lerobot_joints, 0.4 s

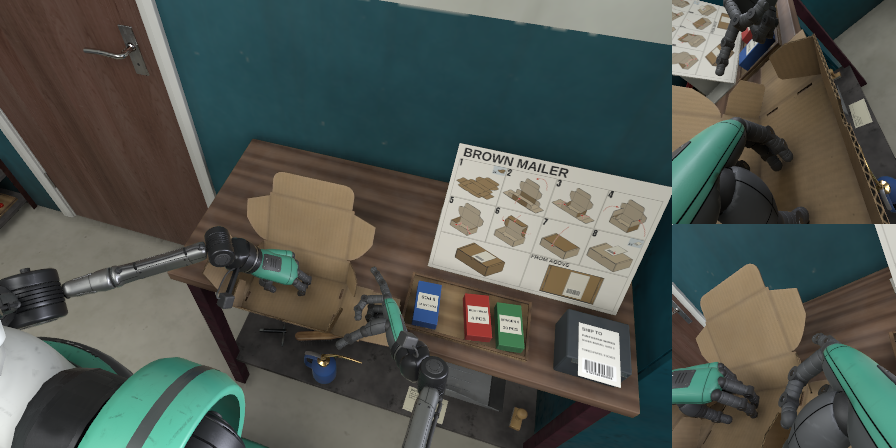R joints -8 40 0 85 123 -52 -21, 426 -260 866, 2 94 -34, 100 -1 3, 96, tips 13 -31 114, 19 30 91, 4 153 102, -10 40 66, -21 39 60. L joints 36 10 -57 80 39 -52 -27, 462 -97 799, 18 3 -98, -30 95 -3, 47, tips 16 -16 124, 24 -79 126, 7 -77 126, -10 -40 66, -21 -40 59. Torso joints 324. Base. Camera -8 -387 1737, 58 21 -79, 33 -95 -1
{"right_j1.pos": -8.0, "right_j2.pos": 39.9, "right_j3.pos": 0.2, "right_j4.pos": 84.8, "right_j5.pos": 123.2, "right_j6.pos": -52.2, "right_j7.pos": -21.3, "right_grip.pos": 100, "right_thumb_x.pos": 12.9, "right_thumb_y.pos": -30.8, "right_thumb_z.pos": 113.7, "right_index_x.pos": 19.1, "right_index_y.pos": 29.7, "right_index_z.pos": 91.2, "right_middle_x.pos": 4.4, "right_middle_y.pos": 153.4, "right_middle_z.pos": 101.8, "right_ring_x.pos": -9.8, "right_ring_y.pos": 40.3, "right_ring_z.pos": 66.0, "right_little_x.pos": -21.5, "right_little_y.pos": 38.9, "right_little_z.pos": 59.7, "left_j1.pos": 35.6, "left_j2.pos": 10.3, "left_j3.pos": -57.2, "left_j4.pos": 79.8, "left_j5.pos": 39.2, "left_j6.pos": -51.6, "left_j7.pos": -26.8, "left_grip.pos": 49, "left_thumb_x.pos": 16.1, "left_thumb_y.pos": -16.3, "left_thumb_z.pos": 124.1, "left_index_x.pos": 24.3, "left_index_y.pos": -79.3, "left_index_z.pos": 125.7, "left_middle_x.pos": 6.8, "left_middle_y.pos": -77.2, "left_middle_z.pos": 125.6, "left_ring_x.pos": -10.0, "left_ring_y.pos": -40.5, "left_ring_z.pos": 65.7, "left_little_x.pos": -21.3, "left_little_y.pos": -39.6, "left_little_z.pos": 59.3, "t1.pos": 323.9, "forward.pos": 0.0, "left.pos": 0.0, "turn_left.pos": 0.0}

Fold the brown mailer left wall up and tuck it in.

{"right_j1.pos": -3.8, "right_j2.pos": 34.3, "right_j3.pos": -3.5, "right_j4.pos": 77.0, "right_j5.pos": 124.4, "right_j6.pos": -57.9, "right_j7.pos": -25.3, "right_grip.pos": 100, "right_thumb_x.pos": 13.2, "right_thumb_y.pos": -30.4, "right_thumb_z.pos": 114.6, "right_index_x.pos": 19.1, "right_index_y.pos": 29.7, "right_index_z.pos": 84.5, "right_middle_x.pos": 4.4, "right_middle_y.pos": 153.4, "right_middle_z.pos": 101.9, "right_ring_x.pos": -9.8, "right_ring_y.pos": 40.4, "right_ring_z.pos": 65.9, "right_little_x.pos": -21.3, "right_little_y.pos": 38.8, "right_little_z.pos": 59.8, "left_j1.pos": 35.2, "left_j2.pos": 10.1, "left_j3.pos": -57.7, "left_j4.pos": 77.8, "left_j5.pos": 39.1, "left_j6.pos": -50.8, "left_j7.pos": -27.5, "left_grip.pos": 26, "left_thumb_x.pos": 21.1, "left_thumb_y.pos": -25.3, "left_thumb_z.pos": 123.8, "left_index_x.pos": 23.4, "left_index_y.pos": -69.8, "left_index_z.pos": 124.7, "left_middle_x.pos": 6.8, "left_middle_y.pos": -77.1, "left_middle_z.pos": 125.7, "left_ring_x.pos": -10.1, "left_ring_y.pos": -40.4, "left_ring_z.pos": 65.2, "left_little_x.pos": -21.0, "left_little_y.pos": -39.6, "left_little_z.pos": 59.4, "t1.pos": 323.3, "forward.pos": -0.2, "left.pos": 0.1, "turn_left.pos": 0.0}
